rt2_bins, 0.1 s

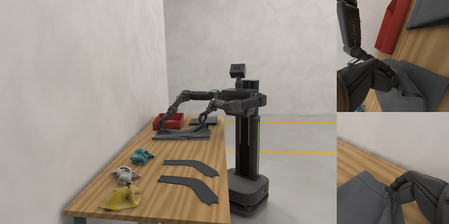R 634 -417 59, 33 28 -90, 64 -77 0, 0, tips 10 44 100, 19 47 104, 4 52 105, -11 45 102, -23 46 92. L 348 -185 84, 35 13 -93, -34 94 0, 0, tips 17 -41 102, 19 -51 106, 3 -47 105, -10 -43 102, -23 -44 92. Base. Camera 2014 1122 676, -67 -70 -22, -71 70 -6

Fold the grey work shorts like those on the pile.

0 131 130 133 128 128 128 255 128 128 128 128 128 128 128 128 128 128 128 128 128 128 128 133 131 136 128 129 128 255 128 128 128 128 128 128 128 128 128 128 128 128 128 128 128 128 128 128
